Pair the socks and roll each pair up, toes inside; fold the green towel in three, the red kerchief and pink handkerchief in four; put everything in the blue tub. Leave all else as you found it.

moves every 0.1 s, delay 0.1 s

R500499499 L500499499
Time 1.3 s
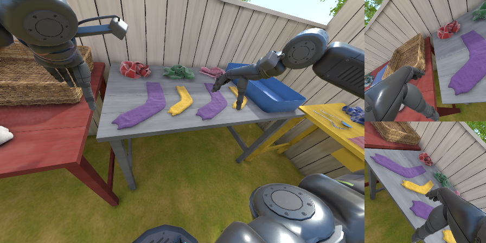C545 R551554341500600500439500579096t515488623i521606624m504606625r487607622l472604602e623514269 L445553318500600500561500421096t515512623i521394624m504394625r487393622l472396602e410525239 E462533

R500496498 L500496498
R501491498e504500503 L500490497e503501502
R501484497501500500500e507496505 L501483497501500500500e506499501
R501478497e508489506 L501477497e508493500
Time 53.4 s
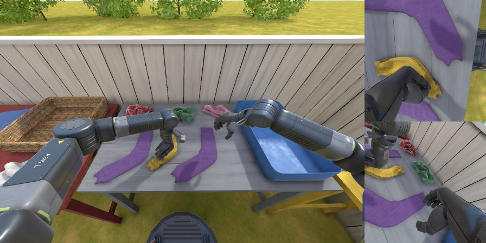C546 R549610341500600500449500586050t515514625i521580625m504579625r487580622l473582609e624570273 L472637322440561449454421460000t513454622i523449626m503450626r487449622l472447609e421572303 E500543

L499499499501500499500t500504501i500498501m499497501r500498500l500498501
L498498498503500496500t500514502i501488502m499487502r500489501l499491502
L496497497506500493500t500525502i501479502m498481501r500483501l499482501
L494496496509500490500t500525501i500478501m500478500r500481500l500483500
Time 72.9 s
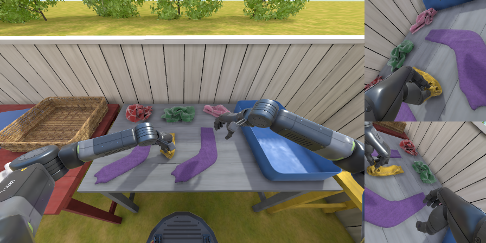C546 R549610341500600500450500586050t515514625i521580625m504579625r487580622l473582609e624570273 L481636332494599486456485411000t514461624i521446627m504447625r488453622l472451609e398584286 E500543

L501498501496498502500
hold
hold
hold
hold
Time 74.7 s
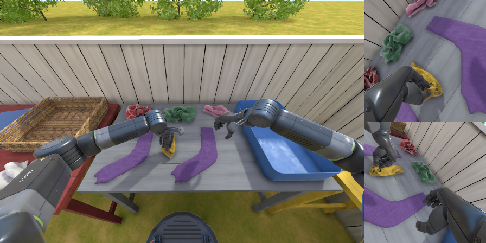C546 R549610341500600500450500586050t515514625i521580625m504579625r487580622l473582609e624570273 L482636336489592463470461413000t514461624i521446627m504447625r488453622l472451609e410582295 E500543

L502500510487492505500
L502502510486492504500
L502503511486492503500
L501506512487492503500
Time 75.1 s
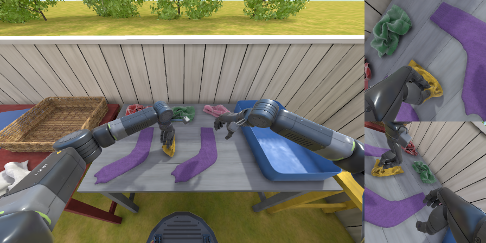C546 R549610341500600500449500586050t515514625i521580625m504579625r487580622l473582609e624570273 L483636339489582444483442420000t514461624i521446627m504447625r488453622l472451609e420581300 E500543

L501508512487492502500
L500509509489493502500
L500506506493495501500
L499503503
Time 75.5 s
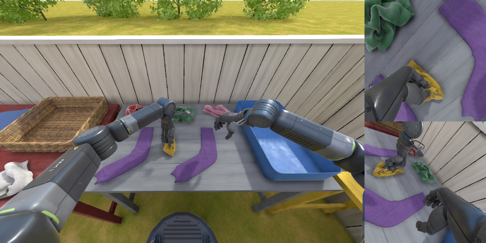C546 R549610341500600500449500586050t515514625i521580625m504579625r487580622l473582609e624570273 L484639343494569428494428431000t514461624i521446627m504447625r488453622l472451609e432580303 E500543

L499500501499499500500
hold
hold
hold
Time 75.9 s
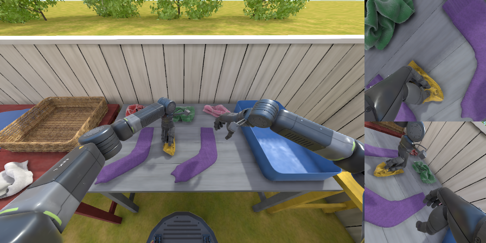C546 R549610341500600500449500586050t515514625i521580625m504579625r487580622l473582609e624570273 L484640344495567426496425434000t514461624i521446627m504447625r488453622l472451609e435580304 E500543

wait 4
L499497500501500500500t506466483
L499495502503500500500t504478490i499513494m501501498r499493501l498493502
L499493504505500499500t502506500i500490500m500484501r499480502l497481503
L499491505508500499500t501526500i500471500m500472500r500466500l499468501
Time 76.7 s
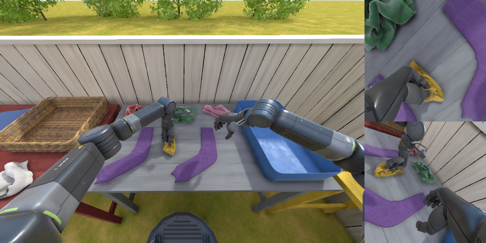C546 R549610341500600500449500586050t515514625i521580625m504579625r487580622l473582609e624570273 L484639345495568427496427432000t514461624i522446626m504446625r487452622l472450610e434580304 E500543

L499490505511500499500t501532501i499471499r500472500l502475499
L500490503514500499500t500527500i499479498m500484499r501485498l502484498
L500490500515501499500t500511500m500493500r501492498l502491498e477496496
L499490498516501498500i500498500
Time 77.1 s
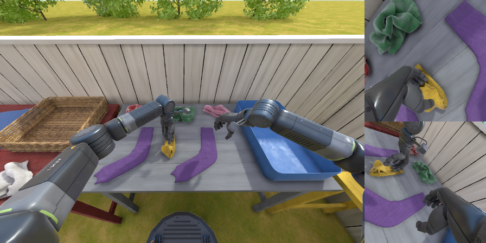C546 R549610341500600500449500586050t515514625i521580625m504579625r487580622l473582609e624570273 L484636348496578438495438422055t515489625i521418626m504419625r487419623l471419611e428579303 E500543

L499490496516501498500r500497500
L499490494515501498500t500499500
L499491493515501499500
L498492493515501499500
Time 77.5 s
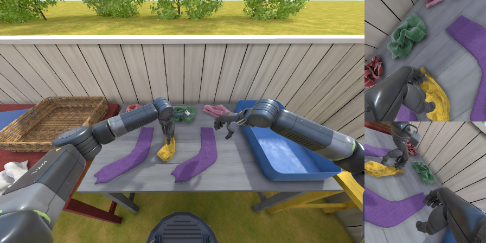C546 R549610341500600500449500586050t515514625i521580625m504579625r487580622l473582609e624570273 L484632347497591458493458410060t515491625i521416626m504416625r488415622l472414609e419578300 E500543

L499493493515502498500
L499494493515502498500
L499496492516502498500
L498497490515502498500
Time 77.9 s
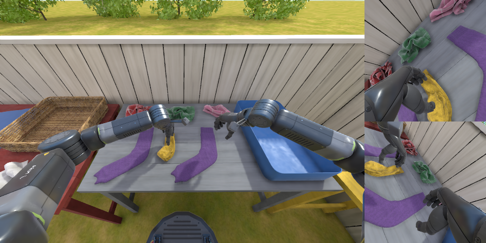C546 R549610341500600500450500586050t515514625i521580625m504579625r487580622l473582609e624570273 L484630346498598479490479403060t515491624i521416626m504416625r488415622l472414609e411579296 E500543

L498497489515502498500
L498498489515503498500
L498499488515503497500
L498499487515503497500e487507487
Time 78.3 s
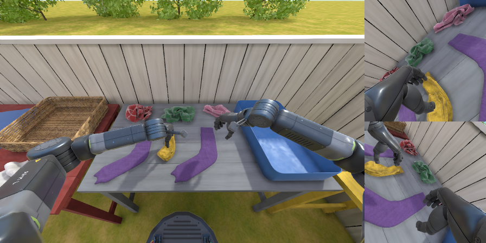C546 R549610341500600500449500586050t515514625i521580625m504579625r487580622l473582609e624570273 L484629343500600502486502401060t515491624i521416626m504416625r488415622l472414609e405582291 E500543

L499499489513502498500e490505490
L499499492509501499500
L500499495
hold
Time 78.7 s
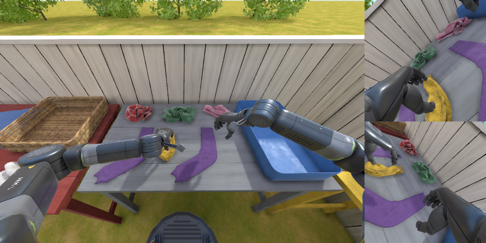C546 R549610341500600500449500586050t515514625i521580625m504579625r487580622l473582609e624570273 L484629339503598520484520403060t515491624i521416626m504416625r488415622l472414609e401585287 E500543

L499499499500500500500
hold
L499499499500501500500t500503500i500497500m500497500r500497500l500497500
L498500497500502500500t500509500i500491500m500491500r500491500l501495499
L495501494499504500500t500514500i500486500m500486500r500486500l501491497
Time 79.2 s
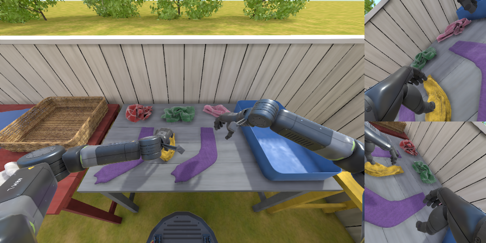C546 R549610341500600500449500586050t515514625i521580625m504579625r487580622l473582609e624570273 L484629339503598521483521404061t515491625i521415626m504415625r488415622l472413609e400585287 E500543

L493502491498507500500t500513500i500487500m500487500r500488500l500490496
L491503489498510501500r500492499
L491505488497511501500l499495498
L491507488497512501500
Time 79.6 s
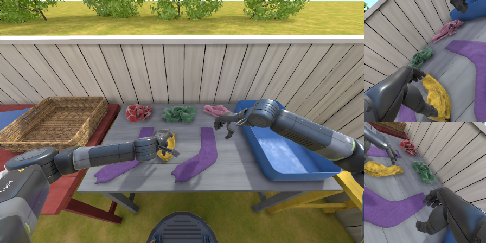C546 R549610341500600500449500586050t515514625i521580625m504579625r487580622l473582609e624570273 L481630336504598518474519405091t515506625i521400626m503401625r487400622l472402605e395583284 E500543

L493509490497514501500
L494511493496515501500
L496513497496511501500
L498514499497507501500
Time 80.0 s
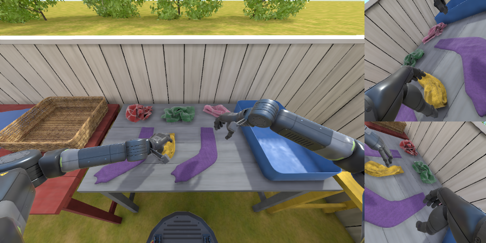C546 R549610341500600500449500586050t515514625i521580625m504579625r487580622l473582609e624570273 L479634332506599512455514412092t515507625i521399626m503400625r487399621l472400605e390580280 E500543

L500514499498504501500
L501514499499503500500e502501501
L500512499499502500500
L500508500
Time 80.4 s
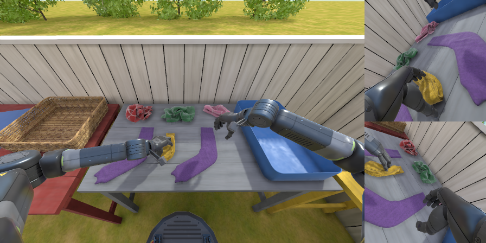C546 R549610341500600500450500586050t515514625i521580625m504579625r487580622l473582609e624570273 L478641331505599509449510415092t515507625i521399626m503400625r487399621l472400605e390580280 E500543

hold
hold
L499499499
hold
L499499499500501501500t500498500i500502500m501503500r500504500l500503501
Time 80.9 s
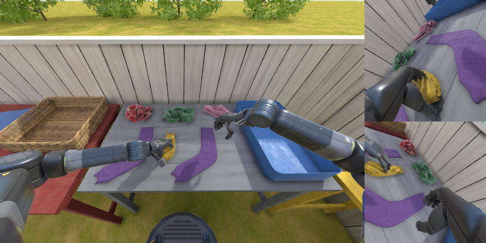C546 R549610341500600500450500586050t515514625i521580625m504579625r487580622l473582609e624570273 L478643332505600508448510415092t515507625i521399626m503400625r487399621l472400605e390581280 E500543

L499499497t500493500i500507500m501508500r500510500l500507503
L498499496500501500500t500489500i500511500m500512500r500513500l500511504
L497500495500501500500t500490500i500510500m500512500r500513500l500512502
L497499496501502500500t500490500i500509500m500512500r500513500l500511500
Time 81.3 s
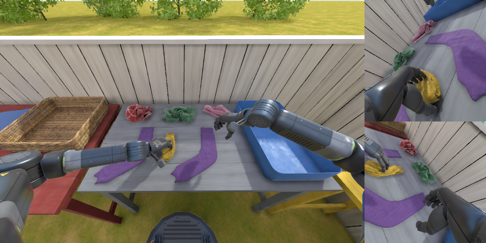C546 R549610341500600500449500586050t515514625i521580625m504579625r487580622l473582609e624570273 L478643331505600508447509416074t515498625i521409626m504409625r487410621l473412610e390581279 E500543

L497499496t500490500i500509500m500512500r500513500
L497499496501501499500t500491500i500509500m500512500r500510500l500502499
L497500496501501499500t500491500i500510500m500505500r500505500l500504500
L497499496501502499500t500492500i500504500m500504500r500503500
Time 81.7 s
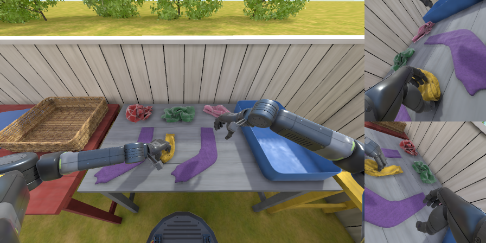C546 R549610341500600500449500586050t515514625i521580625m504579625r487580622l473582609e624570273 L477643329506599509445511417050t515487625i521420626m504424625r487425621l473421609e388580278 E500543

L497499496t500497500i500506500m500502500
L497499496t500496500
L497499496501501499500t501489498i500509498m500504499r500506500l500506500
L497499496501502499500t502478495i499513497m500507498r500507500l500507500
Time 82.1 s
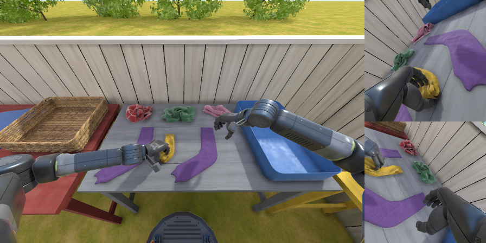C546 R549610341500600500449500586050t515514625i521580625m504579625r487580622l473582609e624570273 L476643328506599510444512418040t515481625i521426626m504426625r488427621l473424609e387580276 E500543

L497499496501502499500t501482496r500507500l500507500
L498499496t500493499i500505500m500504500r500505500l500505500
L498499496501501499500t499503501m500503501r500505500l500505500
L497500496502501499500t499506502l500504500
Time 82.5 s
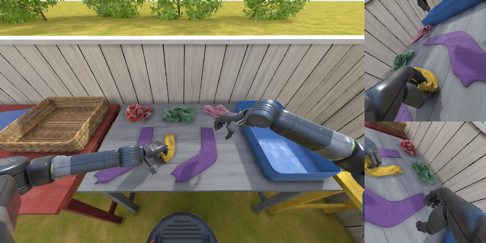C546 R549610341500600500449500586050t515514625i521580625m504579625r487580622l473582609e624570273 L475643327508599511442514420014t516464622i521437624m504433624r487435621l473433609e385580274 E500543

L497500496502502499500r500504500l500504500
L498499496t500503501m500501500
L498499496501501499500t500503501i500500501m500501500r500503500l500502500
L497499496501501499500
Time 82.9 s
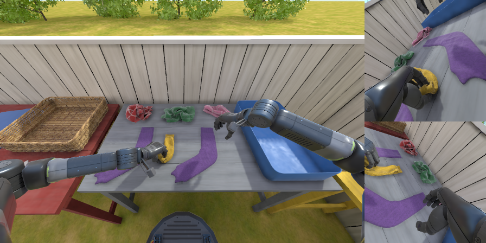C546 R549610341500600500449500586050t515514625i521580625m504579625r487580622l473582609e625570273 L474643325510599513440516421018t515469623i521437624m504435625r488439621l472437609e383580272 E500543

L497499497501501499500l500501500
Lm500501500r500501500l500502500
hold
Lm500501500
Lr500501500
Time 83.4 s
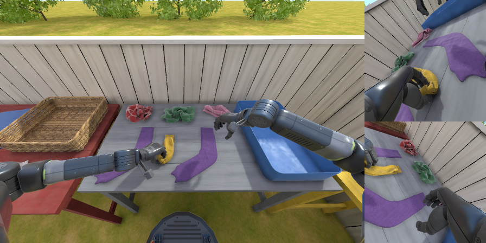C546 R549610341500600500449500586050t515514625i521580625m504579625r487580622l473582609e624570273 L473643324511598514440518422020t515471624i521437625m504436625r488442621l472440609e382580270 E500543

hold
L500499499t500498500i500502500m500502500
L500499499502500499500t501487497i500507498m500504499
L500499498504500497500t502475491i499513495m500508497
L499500498505500496500t504469486i499517493m500510496r500501500l500501500
L499500499505500496500t503476488r500502500l500502500
L500499500505500496500i500515494
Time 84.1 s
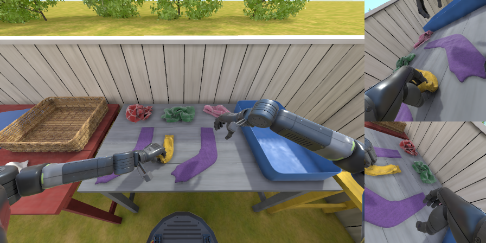C546 R549610341500600500449500586050t515514625i521580625m504579625r487580622l473582609e624570273 L473643324514597518440523423003t516460621i520442624m504441623r488442621l472440609e381581268 E500543

L500500500505500497500t503477489i500516494m501506498r500502500l500502500
L500500500505500497500t503476489i499517494m501507498r500502500l500502500
L499500499504500497500
L499499499503500497500t503476488i498518493m500508497r500502500l500502500
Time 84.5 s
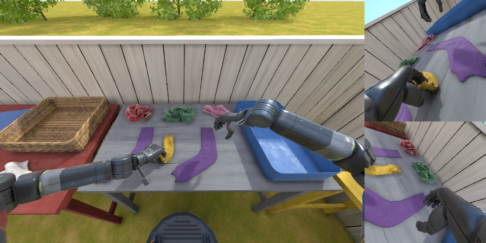C546 R549610341500600500449500586050t515514625i521580625m504579625r487580622l473582609e624570273 L474644325519595525442531425002t516459621i522441625m505442624r488444621l472443609e380584264 E500543

Lt503475487i499519492m500509497r500502500l500502500
L500499500500500500500r500502500
L500499500t503474487
Li498520493r500501500l500501500
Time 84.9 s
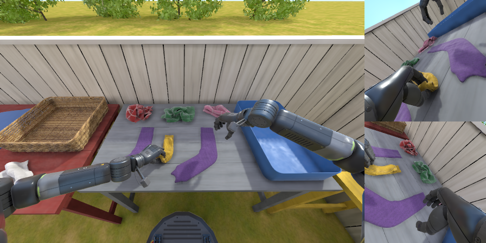C546 R549610341500600500449500586050t515514625i521580625m504579625r487580622l473582609e625570273 L473643325521594527442534426002t516459622i521441625m504443624r488447621l472445609e380585262 E500543

Lr500501500
Li499520492m500509496l500502500
Lt504472486i501521491m500509496r500502500
L501498501497500502500
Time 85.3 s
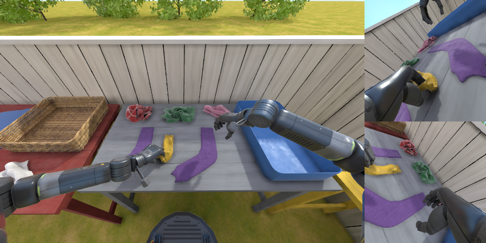C546 R549610341500600500449500586050t515514625i521580625m504579625r487580622l473582609e624570273 L473643325521594527442534426002t515459622i518442626m504444624r487448621l472446609e380585262 E500543

L502496502494500505500
L502495502491500507500
L503494503488500509500m501509496l500501500
L503494504487500510500e512480531
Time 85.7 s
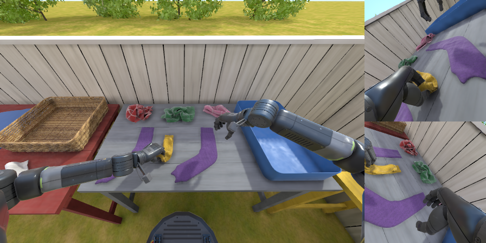C546 R549610341500600500450500586050t515514625i521580625m504579625r487580622l473582609e625570273 L474643325515597520441525424001t514460622i516442625m503445624r487449621l472447609e381582267 E500543

L503494504487500510500t505471485e514480530
L503495503487500510500r500501500
L504495503487500510500
L504496503487499510500
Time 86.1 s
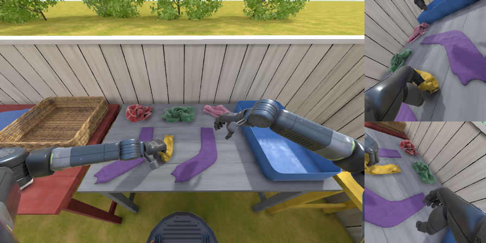C546 R549610341500600500449500586050t515514625i521580625m504579625r487580622l473582609e624570273 L475641326501600501439502421001t514460622i516442625m503445624r487450621l472448609e387574279 E500543

L504496504487498510500
L504496504487498510500
L504496505487498510500
L503497505487498510500i503521492
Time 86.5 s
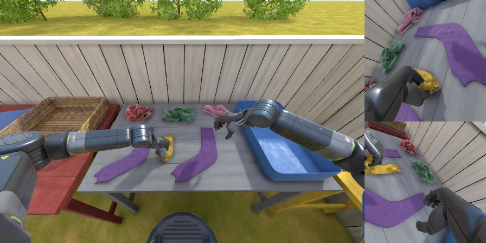C546 R549610341500600500450500586050t515514625i521580625m504579625r487580622l473582609e624570273 L476639327487598482442478422001t514460623i516443625m503445624r487450621l472448609e395570289 E500543

L504498505487498510500
L504499504487498510500t505470485
L504500504487498509500m501509496
L504500505487498509500l501501500
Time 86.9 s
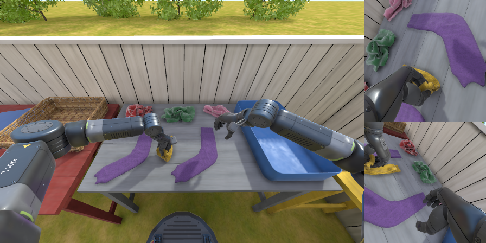C546 R549610341500600500449500586050t515514625i521580625m504579625r487580622l473582609e624570273 L477639329474589463449455427001t516460623i521443626m503446624r487450621l472448609e406567297 E500543

L504501505487498509500i498521491r500501500
L504502505487497509500t503469484
L503503505488497509500
L503503504490498507500m501509496e527500508
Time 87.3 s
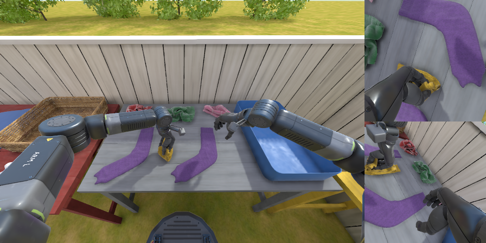C546 R549610341500600500449500586050t515514625i521580625m504579625r487580622l473582609e624570273 L478639330465576445458435436000t517460623i524444626m503447624r487451622l473449609e418568303 E500543

L502502502493499505500
Ll500501500
Lt502468484r500501500
Lm502508496
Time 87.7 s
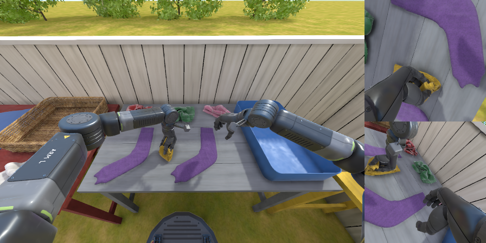C546 R549611341500600500449500586050t515514625i521580625m504579625r487580622l473582609e624570273 L479640331461567437465426443000t517460623i525444626m503447624r487451621l473449609e426568306 E500543

hold
Li494521491
L499500500503500498500m501509496
L500500500506499496500
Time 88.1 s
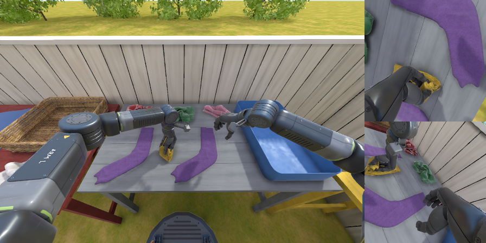C546 R549611341500600500449500586050t515514625i521580625m504579625r487580622l473582609e624570273 L479640331461567437465426443000t518460623i525444626m504447625r487452622l473450609e426568306 E500543

L499499500510498493500i496522490l500501500
L499499500513497492500t503468483r500501500
L499499500515497492500i497523490
L500500499514497491500t503468483
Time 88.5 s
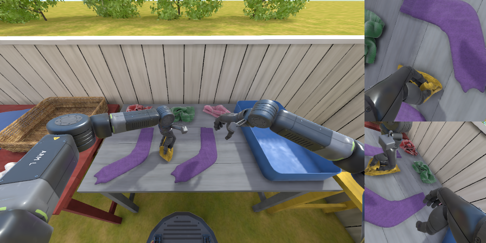C546 R549611341500600500449500586050t515514625i521580625m504579625r487580622l473582609e624570273 L479641332468578446461437433000t517460623i520443626m505447625r487452622l473451609e418568303 E500543

L500500499514498491500
L499500499515498492500
L499500499515498492500m500510495
L499500499514498492500
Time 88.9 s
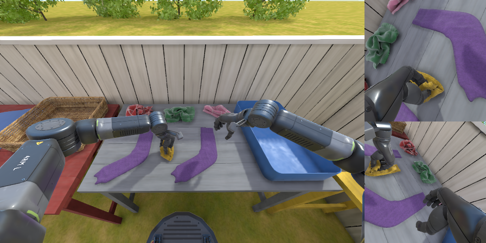C546 R549611341500600500449500586050t515514625i521580625m504579625r487580622l473582609e624570273 L480641333480591463457458420000t517460623i521443627m505447625r487453622l473451609e409568299 E500543

L499501499515498492500e482504488
L499501498514498493500
L499501498511498494500
L499500498508498495500
